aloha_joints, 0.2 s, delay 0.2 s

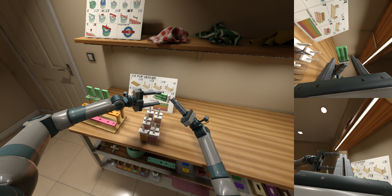R joints 27 7 -18 75 -42 49 -91, 722 1 1125, 39 76 51, 92 -32 -24, 5. L joints 53 48 -64 106 -108 13 94, 718 95 1127, 60 -78 -17, 24 -3 97, 64. Torso joints 825. Base. Head 14 37. Camera 140 23 1565, 77 20 -60, 25 -97 0
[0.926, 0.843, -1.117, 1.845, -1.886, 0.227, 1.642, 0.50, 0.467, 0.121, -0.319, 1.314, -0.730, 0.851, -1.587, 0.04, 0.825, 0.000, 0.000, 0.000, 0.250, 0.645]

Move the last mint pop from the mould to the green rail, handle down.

[0.953, 0.757, -1.141, 1.770, -1.950, 0.231, 1.687, 0.50, 0.467, 0.120, -0.318, 1.313, -0.729, 0.852, -1.588, 0.00, 0.825, 0.000, 0.000, 0.000, 0.250, 0.647]
